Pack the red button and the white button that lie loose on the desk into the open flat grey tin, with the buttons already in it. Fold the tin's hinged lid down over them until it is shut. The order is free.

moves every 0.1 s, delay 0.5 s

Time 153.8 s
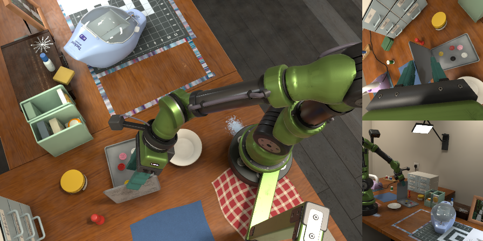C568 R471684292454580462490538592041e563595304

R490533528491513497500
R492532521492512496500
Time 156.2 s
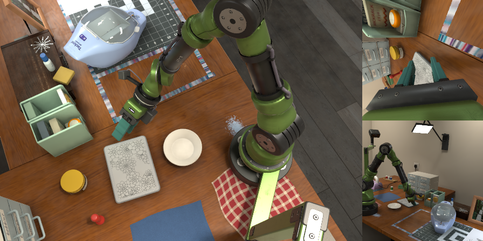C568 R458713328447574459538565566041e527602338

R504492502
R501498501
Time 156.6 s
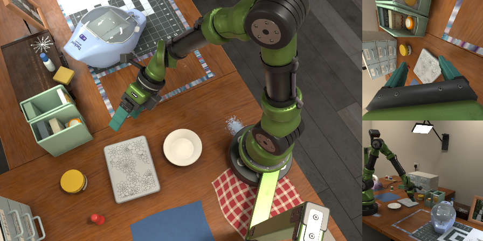C568 R462697332446574459538565566093e539597327

hold
hold
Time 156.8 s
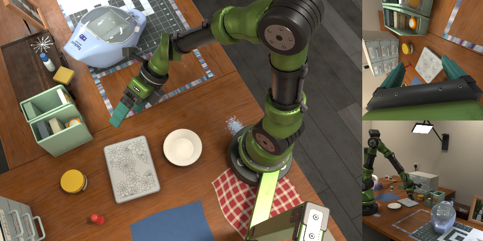C568 R463694332446574459538565566094e540596326

hold
hold
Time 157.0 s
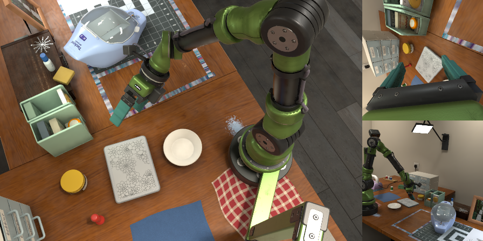C568 R464694333446574459538565566094e540596326

hold
hold
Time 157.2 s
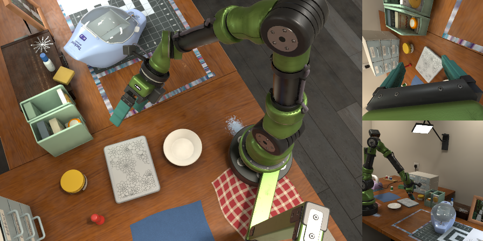C568 R464694333447574459538565566094e540596326

hold
hold
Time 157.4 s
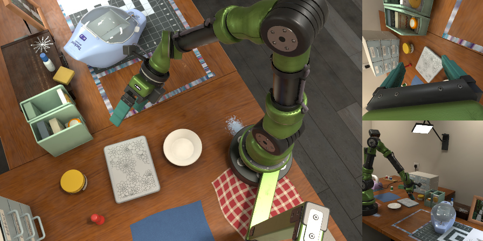C568 R464694333446574459538565566094e540596326

hold
hold
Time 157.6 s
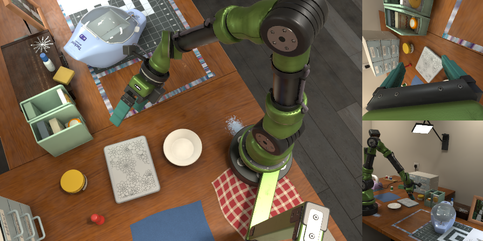C568 R464694333446574459538565566094e540596326

done
